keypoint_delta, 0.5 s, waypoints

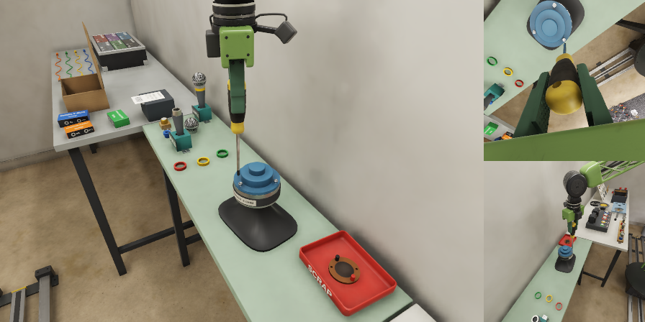R -13 226 498, 0 100 0, 8 0 -100, 33. Base. Camera 530, -1 57 82, 100 2 0

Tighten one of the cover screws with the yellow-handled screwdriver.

R503517500505501468496501533 B500500500
